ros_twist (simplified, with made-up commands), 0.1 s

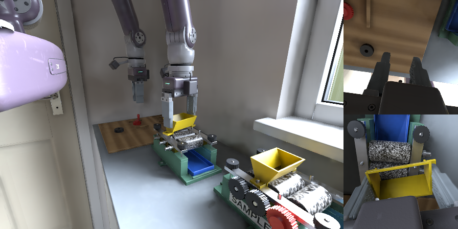R 422 -4 147, 0 -1 -100, -97 -26 1, 85. L 375 247 168, -1 0 -100, -1 -100 0, 34. Base. Camera 177 -414 304, 45 85 -28, 88 -47 0

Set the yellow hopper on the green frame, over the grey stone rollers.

right_twist: {linear: {x: 0.061, y: 0.112, z: 0.005}, angular: {x: 0.00, y: -0.01, z: -0.65}}
right_gripper: {position: 0.081}
left_twist: {linear: {x: 0.000, y: 0.000, z: 0.000}, angular: {x: 0.00, y: 0.00, z: 0.00}}
left_gripper: {position: 0.034}
cmd_vel: {linear: {x: 0.000, y: 0.000}, angular: {z: 0.00}}
